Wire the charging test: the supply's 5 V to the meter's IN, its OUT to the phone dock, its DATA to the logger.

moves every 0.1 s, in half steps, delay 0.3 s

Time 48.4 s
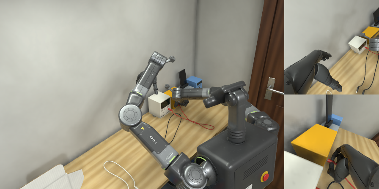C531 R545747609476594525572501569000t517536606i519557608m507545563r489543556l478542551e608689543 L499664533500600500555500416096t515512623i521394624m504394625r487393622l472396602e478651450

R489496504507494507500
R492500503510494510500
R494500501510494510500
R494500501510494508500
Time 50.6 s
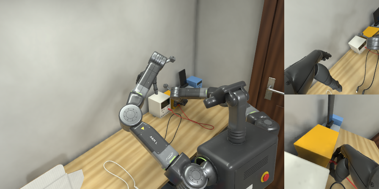C531 R544747610479595523574500567000t514537605i519557608m507545563r489543556l478542551e601690541 L499664533500600500555500416096t515512623i521394624m504394625r487393622l472396602e478651450

R490500504517490515500
R490502504517488517500
R490502504513490514500
R489500506500498502500
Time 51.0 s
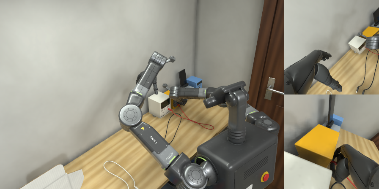C531 R543747611475594526573500569000t514537605i519557608m507545563r489543556l478542551e606690542 L499664533500600500555500416096t515512623i521394624m504394625r487393622l472396602e478651450

R485496507490504490500
R485496505485506484500
R485494505488506488500
R485496505498500498500
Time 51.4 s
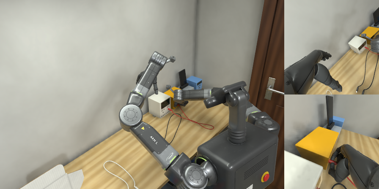C531 R543747611470591529570500571000t514537605i519557608m507545563r489543556l478542551e607690543 L499664532500600500555500416096t515512623i521394624m504394625r487393622l472396602e478651450

R487498504505494507500
hold
hold
R488498502502498502500
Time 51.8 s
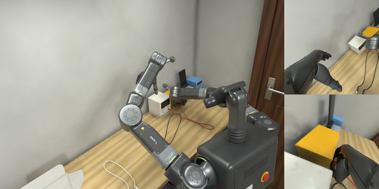C531 R543747611477594525573500568000t513537605i519557608m507545563r489543556l478542551e603690542 L499664533500600500555500416096t515512623i521394624m504394625r487393622l472396602e478651450

hold
hold
R494498499500498500500e494492499
R497498496
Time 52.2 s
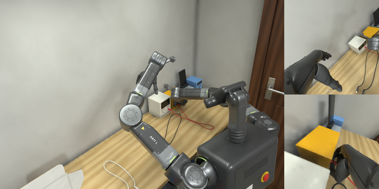C531 R543747611474593527572500570000t514537605i519557608m507545563r489543556l478542551e605690542 L499664533500600500555500416096t515512623i521394624m504394625r487393622l472396602e478651450

R499498496
R499498496
R499498496
Rt503511494i502488493
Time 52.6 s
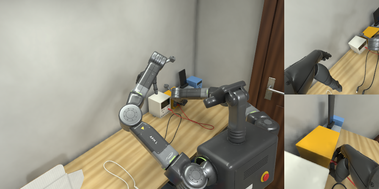C531 R543747611473593527572500570000t514537605i519557608m507545563r489543556l478542551e606689542 L499664533500600500555500416096t515512623i521394624m504394625r487393622l472396602e478651450

R495498497t501504498i501495498
Rt500499500i500501500
hold
R496498499t500498501i500502500
R496494499t500497502i500502500
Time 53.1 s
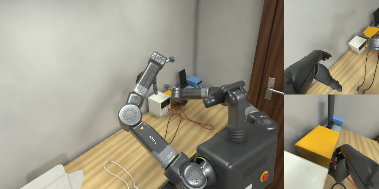C531 R543747611473593527571500570000t515536605i519558609m507545563r489543556l478542551e606689543 L499664533500600500555500416096t515512623i521394624m504394625r487393622l472396602e478651450

R497484496t500496501i500503500
R501468496
R507454493t500500498i499502499
R514448485t500501499
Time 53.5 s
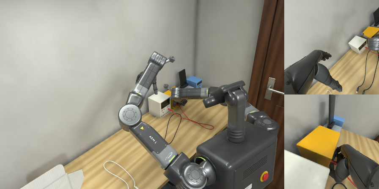C531 R543747611473593526571500570004t515534607i519561609m507545563r489543556l478542551e606689543 L499664533500600500555500416096t515512623i521394624m504394625r487393622l472396602e478651450

R519448480t501501499m500499503r500499502l501499502
R517458483t502499501m500499507r501497504l500499503
R512472486m500498507r501497505l501498506
R507486491m500500506r500499506l500499504
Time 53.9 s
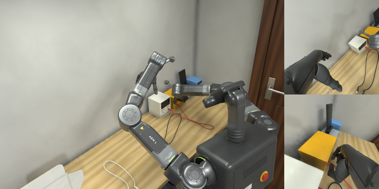C531 R544738609473593527571500570006t515533606i518563608m507545563r489543556l478542551e609685543 L499664533500600500555500416096t515512623i521394624m504394625r487393622l472396602e478651450

Rt501499500m500500505r500500504
Rr500501503l500500502
Rr500500502
Ri500499500r500500502
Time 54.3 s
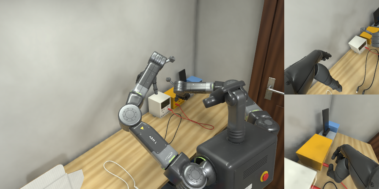C531 R546733607473593527571500570007t517532606i518563608m507543572r490540563l478540556e613682544 L499664533500600500555500416096t515512623i521394624m504394625r487393622l472396602e478651450

Rl501500502 B499507500
Rr500500501 B496518500
B493532499
Rl500499501 B491544499
B490553499
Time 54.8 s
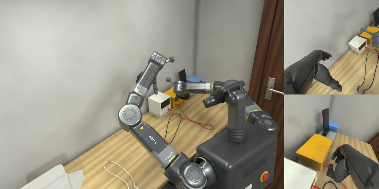C531 R546734607473593526571501570007t517531606i518563608m507543574r490540565l479540558e611682541 L499664533500600499555500416096t515512623i521394624m504394625r487393622l472396602e476651447

B488559499
B487563498
B487563498
B488561498
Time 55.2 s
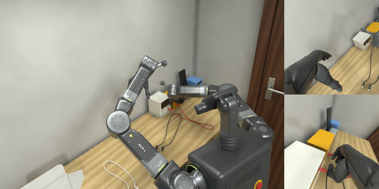C531 R534733594473593527571500570007t517531606i518562608m507543574r490540566l479539560e600682531 L486664520500600500554500416096t515512623i521394624m504394625r487393622l472396602e465651437

B489556499
B490547499
B492536499
B495524499
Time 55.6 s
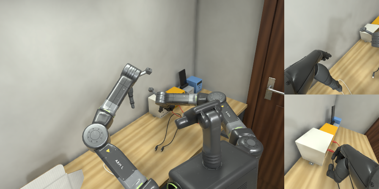C531 R514733573474593527572500570007t517531606i518562608m507543574r490540566l478539560e578682508 L465664500500600500554500416096t515512623i521394624m504394625r487393622l472396602e442651415

hold
hold
hold
hold
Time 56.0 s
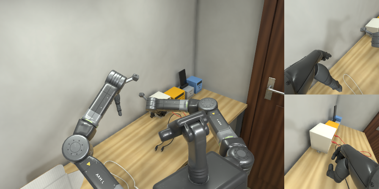C531 R504733564474593527572500569007t517531606i518562608m507543574r490540566l478539560e571682500 L455664490500600500554500416096t515512623i521394624m504394625r487393622l472396602e435651408

R497494492
hold
hold
hold
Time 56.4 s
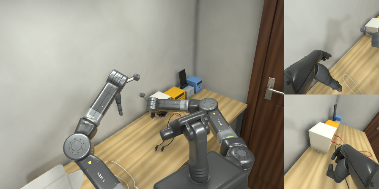C531 R505734565473593527572501569007t517531606i518562608m507543574r490540566l478539560e571682500 L457664491500600500554500416096t515512623i521394624m504394625r487393622l472396602e434651408

hold
R515460483t500499500i500501500
R532424464
R552418446
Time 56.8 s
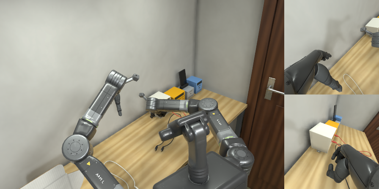C531 R504733564474593527572500569007t517531606i518562608m507543574r490540566l478539560e571682500 L456664490500600500554500416096t515512623i521394624m504394625r487393622l472396602e434651407

R566440434e581466496
R573456427
R569468429
R544482452
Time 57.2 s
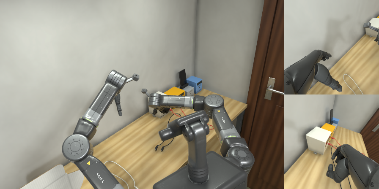C531 R512721556473592527572500569008t517530606i518563608m507543574r490540566l478539560e584675500 L456664490500600500554500416096t515512623i521394624m504394625r487393622l472396602e434651407

R517494481
hold
hold
hold
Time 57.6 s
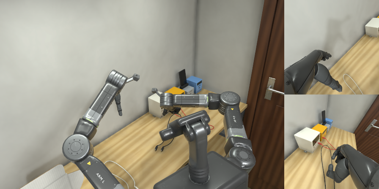C531 R524716545473592527572500570008t517530606i518563608m507543574r490540566l478539560e595673499 L456664490500600500554500416096t515512623i521394624m504394625r487393622l472396602e434651408

hold
R501496496
R501496496
R499496496
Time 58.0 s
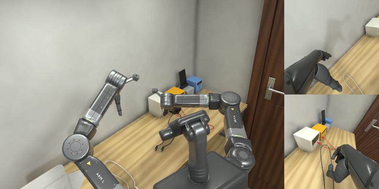C531 R523716545473593527572500569008t517530606i518563608m507543574r490540566l478539560e595673499 L456664491500600500554500416096t515512623i521394624m504394625r487393622l472396602e434651408

hold
hold
hold
hold
R495500493498496498500
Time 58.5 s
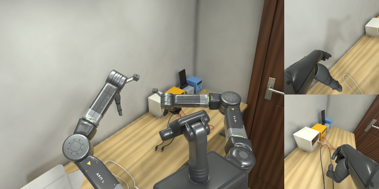C531 R524716545473593527572501569008t517530606i518563608m507543574r490540566l478539560e595673499 L456664490500600500554500416096t515512623i521394624m504394625r487393622l472396602e434651408

R488504488495490495500
R480508479491484493500
R473510472486476490500
R465514463481468487500
R460518454477462486500
R454520445475454484500
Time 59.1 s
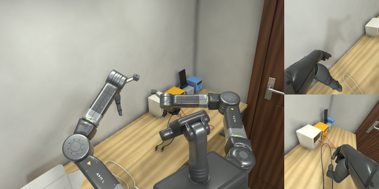C531 R521717542475595520566502575008t517530606i518563608m507543574r490540566l478539560e593674499 L456664490500600500554500416096t515512623i521394624m504394625r487393622l472396602e434651408

R449518438473446484500
R447518430471440485500
R446518420469434485500
R444516412469428487500e464522504
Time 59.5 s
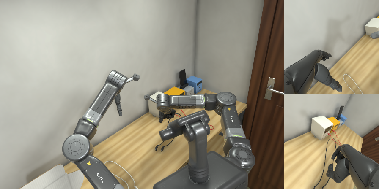C531 R514721533482598500546508589008t517530606i518563608m507543574r490540566l478539560e589674499 L456664490500600500554500416096t515512623i521394624m504394625r487393622l472396602e434651408

R445512408470422489500
R447510406470418493500
R451504403471416497500
R454500400470412501500
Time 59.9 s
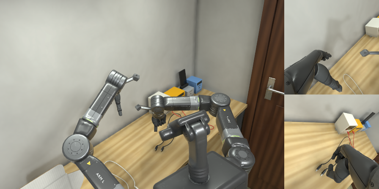C531 R501726514502596472496529596008t517530606i518563608m507543574r490540566l478539560e580678500 L456664490500600500554500416096t515512623i521394624m504394625r487393622l472396602e434651408

R458496400470410505500
R461492401473412511500e461520497
R464488407474416515500e461518495
R468484410477418518500e460520493
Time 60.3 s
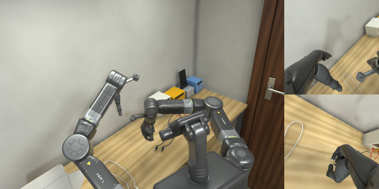C531 R493727496523589461450545574008t517530606i518563608m507543574r490540566l478539560e574681500 L456664490500600500554500416096t515512623i521394624m504394625r487393622l472396602e434651408

R471482414478420524500e462524492
R474480419478424528500e464524492
R477480427478432528500e466522492
R478476433481438530500e468520491
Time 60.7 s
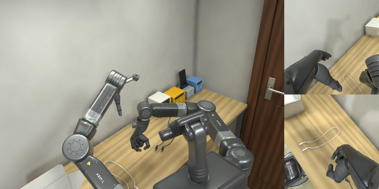C531 R486725477539585464415548521008t517530606i518563608m507543574r490540566l478539560e565685499 L456664490500600500554500416096t515512623i521394624m504394625r487393622l472396602e434651408

R482478440483446529500e470520491
R485478448484452527500e476518492
R486480454486460527500e478514492
R489482461488466522500e483514493
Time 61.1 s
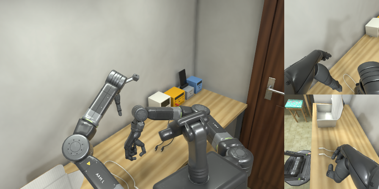C531 R480720460537589472410526465008t517530606i518563608m507543574r490540566l478539560e557690497 L456664490500600500554500416096t515512623i521394624m504394625r487393622l472396602e434651408

R493484471489474518500e487510494
R494490479492482514500
R497492484496490511500
L502498498
